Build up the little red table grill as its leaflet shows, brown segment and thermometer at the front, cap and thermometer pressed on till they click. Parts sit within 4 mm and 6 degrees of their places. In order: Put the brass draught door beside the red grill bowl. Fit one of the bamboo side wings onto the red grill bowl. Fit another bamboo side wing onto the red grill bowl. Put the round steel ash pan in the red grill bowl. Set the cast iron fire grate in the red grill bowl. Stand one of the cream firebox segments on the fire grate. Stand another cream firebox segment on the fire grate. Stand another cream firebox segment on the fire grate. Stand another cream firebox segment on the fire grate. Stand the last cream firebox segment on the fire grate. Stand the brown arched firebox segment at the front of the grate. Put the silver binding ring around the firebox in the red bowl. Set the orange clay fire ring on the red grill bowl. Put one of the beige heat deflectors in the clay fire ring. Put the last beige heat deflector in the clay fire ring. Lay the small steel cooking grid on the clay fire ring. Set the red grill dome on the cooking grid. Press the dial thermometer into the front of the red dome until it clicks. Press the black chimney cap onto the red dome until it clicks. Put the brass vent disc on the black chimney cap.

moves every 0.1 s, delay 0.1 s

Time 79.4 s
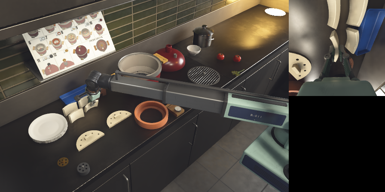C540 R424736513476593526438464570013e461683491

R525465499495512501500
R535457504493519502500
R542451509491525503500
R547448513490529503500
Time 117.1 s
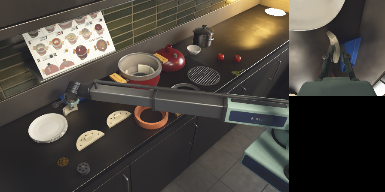C540 R392742510465585539443448564013e436692482

hold
R499502500
R500500499
R501497498
R502494497
R503492496
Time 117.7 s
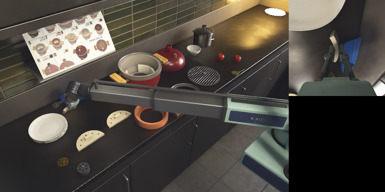C540 R392742510465585539443448564013e436691482

R503492497
R502494498
hold
R501498499
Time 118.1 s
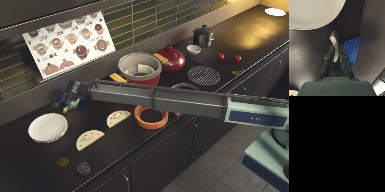C540 R393739509465585539443448564013e437690481

hold
hold
hold
R504494497
R509488494
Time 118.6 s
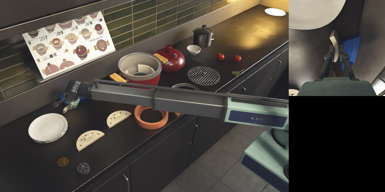C540 R393739509465585539443448564013e437690481

R522476492499500499500
R534466493498500498500
R546459499497500497500
R553457507496500496500
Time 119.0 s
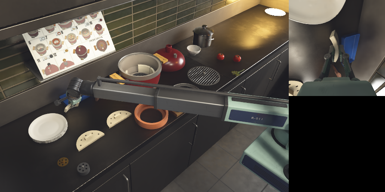C540 R400732507466586538442449564013e446680480

R557457514495500496500
R559459518494500495500
R559460521495500495500
R560461523495501495500
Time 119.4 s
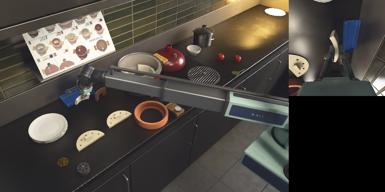C540 R419718511471590533440456567013e461666487

R559462524495500495500
R559462525495500495500
R559463527495500495500
R559464529495500495500
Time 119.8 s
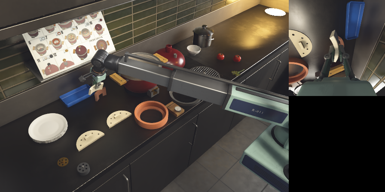C540 R435707518475592528438462569013e473657494

R559467532495500495500
R558470536495500495500
R556475541494501495500
R554479545494501495500
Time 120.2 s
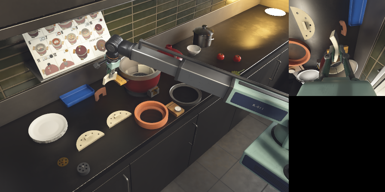C540 R457695530480595522436470571013e492644509

R550485551494501495500
R546491556494500494500
R539498561494500494500
R533504565494500494500
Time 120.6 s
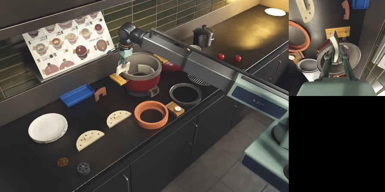C540 R471690544485598517435478573013e500640522

R524512567494500494500
R516518569494500494500
R507524568494501494500
R500529566494501494500
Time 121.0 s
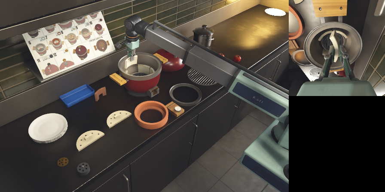C540 R480694568493599509434489574013e503643552

R495534560495500495500
R493538551496500496500
R494541534497500497500
R497540519
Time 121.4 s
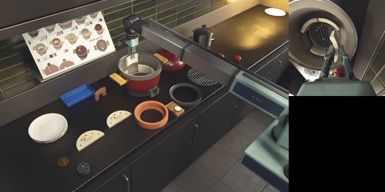C540 R479705587499600503434497575013e498653571

R499538507
R500533502
R500525500
R500516500
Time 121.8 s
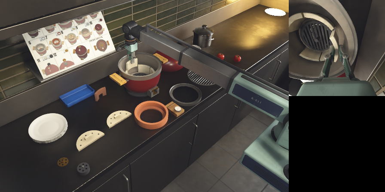C540 R478718590500600502434498575013e497663573

hold
hold
hold
hold
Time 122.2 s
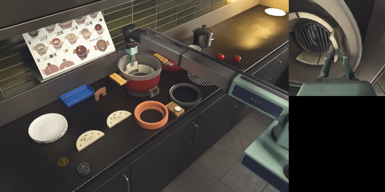C540 R478720590500600502434498575013e497665573

R500500500
R499501500
R499502501
R499504501
R499505500
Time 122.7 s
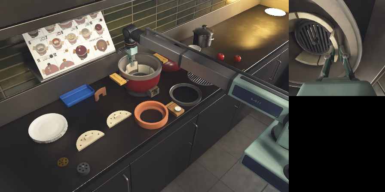C540 R478721590500600502434498575013e497666573

R500506500
R500506500
R500507500
R500506500
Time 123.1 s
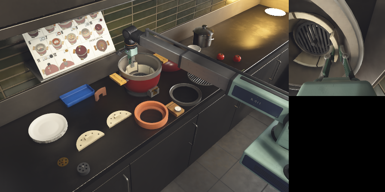C540 R478723590500600502434498575013e497667573

R500506500
R500506500
R500506500
R500506500
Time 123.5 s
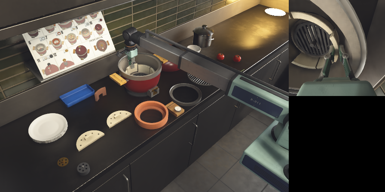C540 R478725590500600502434498575013e497669573

R500506500
R500507500
R500507500
R500507500
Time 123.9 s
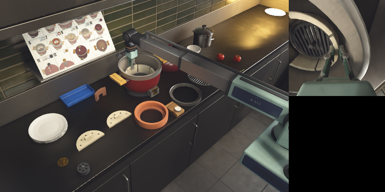C540 R478728590500600502434498575013e497671573

R500506500
R500507500
R500500500
hold
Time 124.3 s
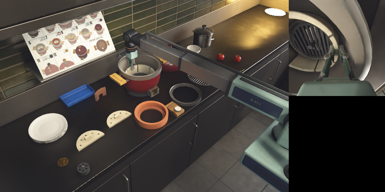C540 R478728590499600502434498575013e497672573

hold
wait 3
R500500499500499500510
R500500499500499500507
hold
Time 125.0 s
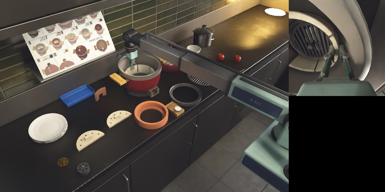C540 R478728590499600502434498575013e497672573

R500500500
R500497500
R501490500
R501480499
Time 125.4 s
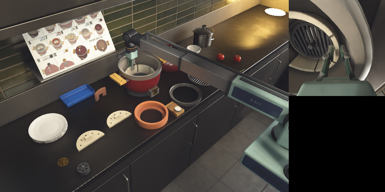C540 R478728590499600502434498575020e497672573

R502468498
R502462497500501500500
R502463496500502500500
R503468491501506501500
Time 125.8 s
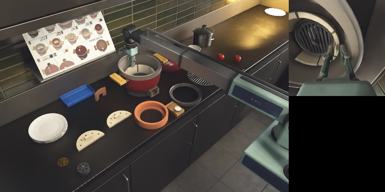C540 R478718590499600502434498575020e498662572

R505473483502513502500
R507476472504522504500
R507478462504532506500
R506480456505538508500
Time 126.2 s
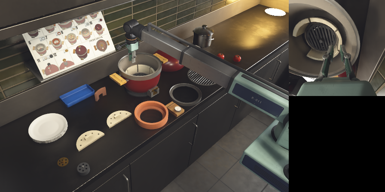C540 R480710585498600504443496582020e500656567

R505483453504542509500
R502486452503543510500
R498487453502544510500
R494489455501544511514
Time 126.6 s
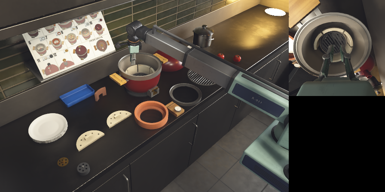C540 R481704570492599511485488598020e506651549

R491491456500545511500
R488493458500545512500
R485495459499544513500
R481497461498544514500
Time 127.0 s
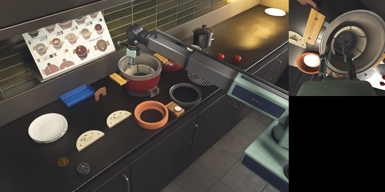C540 R479701556487598518535488593034e507649532

R478499463498543514500
R474502465497543515500
R471504468497543515500
R468507471496543516500
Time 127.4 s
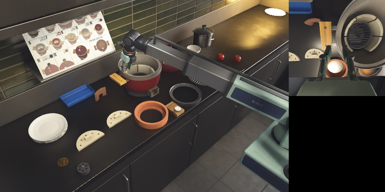C540 R472700544482595524576498565034e504650518

R465511474495543517500
R463514478495542518500
R462518481495542519500
R461523487495541519500
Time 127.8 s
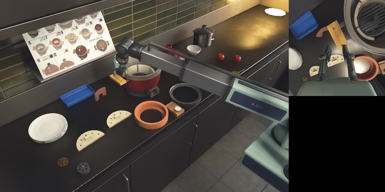C540 R462703535477593529596516523034e497654508

R459530494495541520500
R458537502494539521500
R457544509494537521500
R460549515495532519500
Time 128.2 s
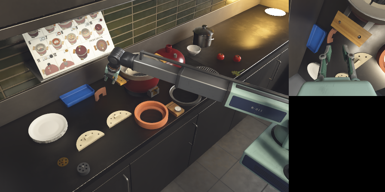C540 R449712532472589535590537477034e487663502

R465551519496525515500
R473546520498516510500
R481537517499509506500
R488526512
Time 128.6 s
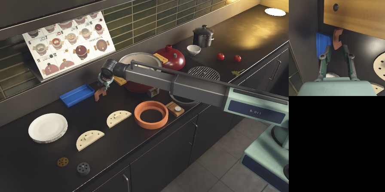C540 R437728537468586540571550450034e478679505

R493516507
R497509504
hold
hold
